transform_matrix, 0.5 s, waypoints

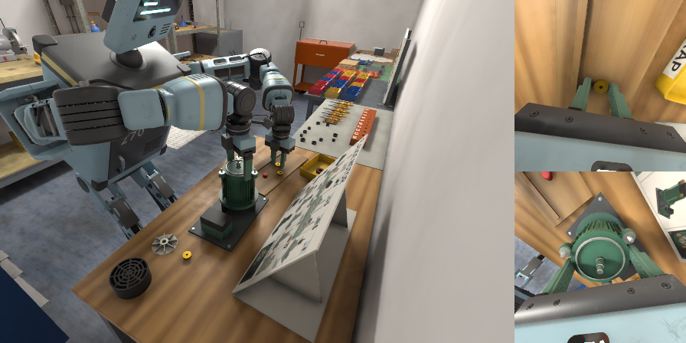R 500 -4 160, 0 1 -100, 87 -50 0, 91. L 516 269 25, 0 -1 -100, 99 -15 0, 32. Base. Camera 821 -518 579, -37 73 -58, 88 47 4
right matrix: 0.499 0.867 0.001 0.500 0.867 -0.498 0.011 -0.004 0.010 -0.005 -1.000 0.160; gripper: 0.091
left matrix: 0.155 0.988 0.003 0.516 0.988 -0.155 -0.008 0.269 -0.008 0.005 -1.000 0.025; gripper: 0.032
base: 0.000 0.000 0.000

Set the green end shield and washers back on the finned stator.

right matrix: 0.497 0.868 -0.001 0.501 0.868 -0.497 0.009 -0.004 0.008 -0.005 -1.000 0.148; gripper: 0.081
left matrix: 0.155 0.988 0.002 0.517 0.988 -0.155 -0.008 0.269 -0.007 0.003 -1.000 0.024
